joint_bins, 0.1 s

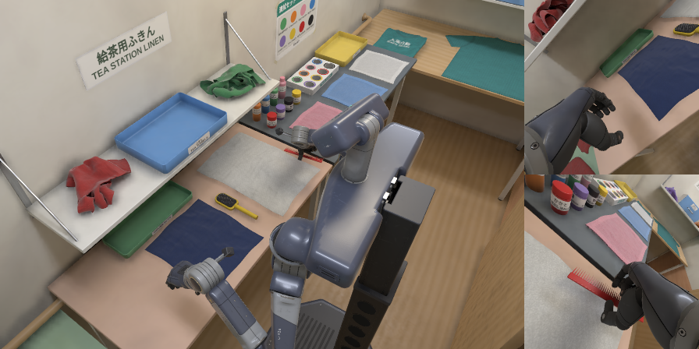R joints 87 61 -100 100 23 -94 102, 383 -484 49, 0 0 -100, 8 -100 0, 16, tips 17 25 107, 17 68 108, 6 45 65, -10 41 58, -22 41 52. L joints 105 55 -75 129 67 -85 3, 350 329 186, 0 0 -100, -98 18 0, 42, tips 15 -19 124, 21 -75 125, 4 -75 125, -12 -76 122, -28 -77 110. Torso joints 630. Base. Camera -138 729 1279, 36 -59 -72, -85 -52 0

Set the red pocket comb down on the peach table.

126 129 127 137 129 124 127 2 128 128 128 128 128 128 128 128 128 128 128 128 128 128 128 128 128 128 128 128 128 128 111 128 128 128 128 128 128 128 128 128 128 128 128 128 128 128 128 128 128 128
